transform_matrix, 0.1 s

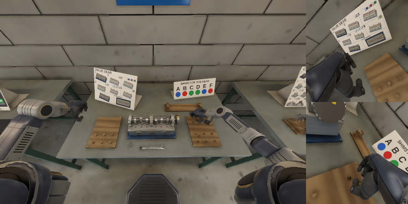R 533 -327 48, 0 0 -100, 78 63 0, 11, tips 17 29 106, 18 65 108, 6 44 74, -10 40 66, -21 39 59. L 447 402 243, 0 0 -100, -100 -1 0, 20, tips 17 -22 106, 17 -72 108, 6 -43 74, -10 -40 66, -22 -39 60. Base. Head 0 49. Camera 111 0 742, 66 0 -75, 0 -100 0
right matrix: -0.626 0.780 0.001 0.533 0.780 0.626 0.005 -0.327 0.003 0.004 -1.000 0.048; gripper: 0.011; thumb: 0.017 0.029 0.106; index: 0.018 0.065 0.108; middle: 0.006 0.044 0.074; ring: -0.010 0.040 0.066; little: -0.021 0.039 0.059
left matrix: 0.012 -1.000 0.003 0.447 -1.000 -0.012 0.000 0.402 0.000 -0.003 -1.000 0.243; gripper: 0.020; thumb: 0.017 -0.022 0.106; index: 0.017 -0.072 0.108; middle: 0.006 -0.043 0.074; ring: -0.010 -0.040 0.066; little: -0.022 -0.039 0.060
base: 0.000 0.000 0.000
head: 0.001 0.851

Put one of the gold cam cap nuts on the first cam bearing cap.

right matrix: -0.626 0.779 0.003 0.533 0.779 0.626 -0.001 -0.329 -0.002 0.002 -1.000 0.032; thumb: 0.017 0.028 0.106; index: 0.017 0.065 0.108; middle: 0.006 0.043 0.074
left matrix: 0.012 -1.000 0.003 0.447 -1.000 -0.012 -0.001 0.402 0.001 -0.003 -1.000 0.243; gripper: 0.021
